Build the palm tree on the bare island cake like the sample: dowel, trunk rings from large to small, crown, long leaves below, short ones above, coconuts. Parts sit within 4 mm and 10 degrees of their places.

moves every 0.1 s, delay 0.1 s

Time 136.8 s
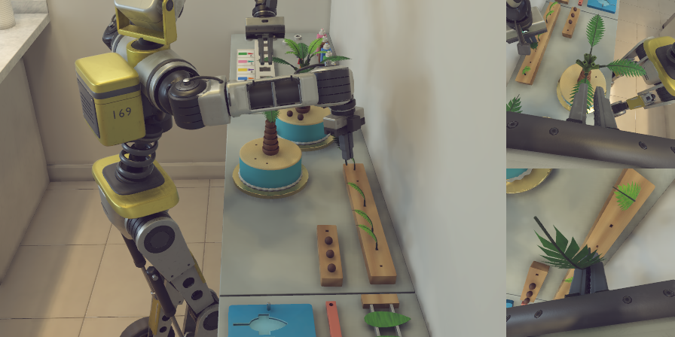C532 R568716610514597482577501564003e545636554 L513666657502571430400502499011e444615714

R497497501499505499500
R493493503497513498500
R488487506495523497500
R483482508493531496500
R480480510491536496500
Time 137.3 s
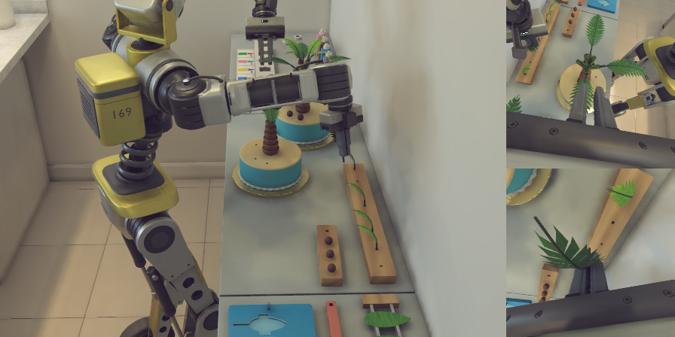C532 R564712612512596474590501543003e544634561 L513666657502571430400502499011e444615714

R478479510490538498500
R476479511490539499500
R476479511490539500500
R475479512490539502500
R475479513491540504500e494500517
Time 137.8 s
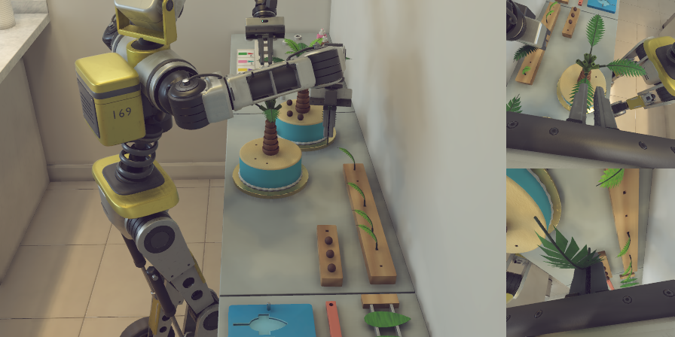C532 R553701617491590457598500480003e542633573 L513666657502571430400502499011e444615714

R474479514491539505500e495500513
R475478514491539506500e497500507
R475478516493539507500
R475478517494539508500
R476478517495538509500
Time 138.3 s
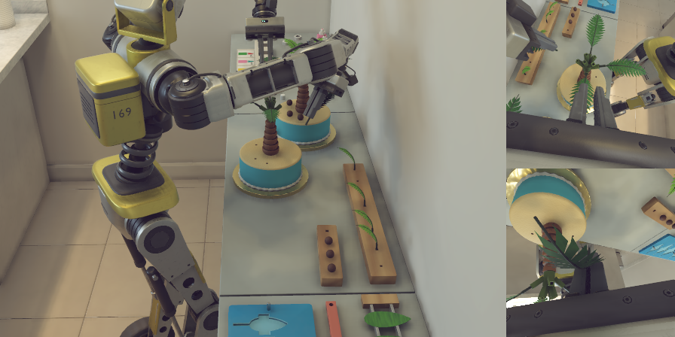C532 R538688626448579468554501416003e540633578 L513666657502571430400502499011e444615714

R478479517496537509500
R482483515498530507500
R488488511499522506500
R493493506499512504500
R498498502500505501500
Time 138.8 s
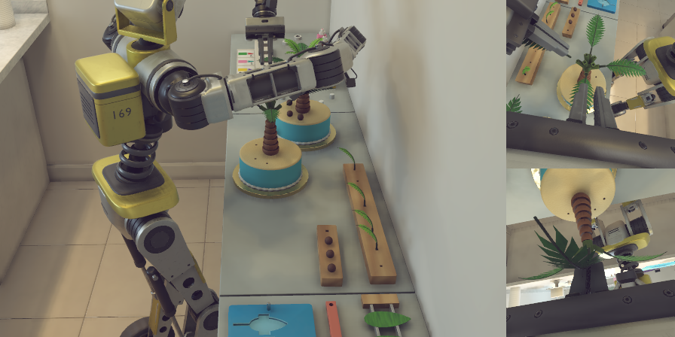C532 R529680634429570497504500400003e543632569 L513666657502571430400502499011e444615714

hold
hold
R500500500
hold
R499501500
R495503499499499497500
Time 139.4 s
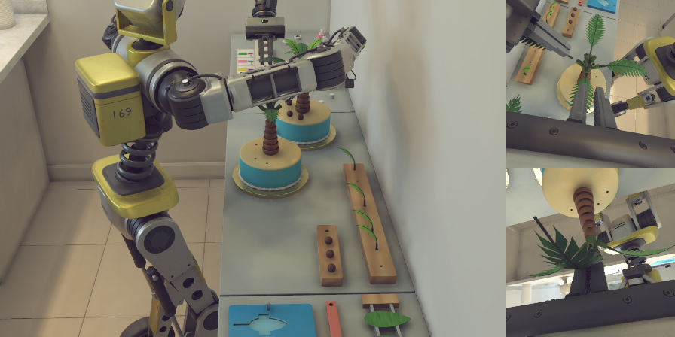C532 R528679634428569500500500400003e543631567 L513666657502571430400502499011e444615714

R492505498499499495500
R493504499500500496500
R496504500
R496504500
R495505500
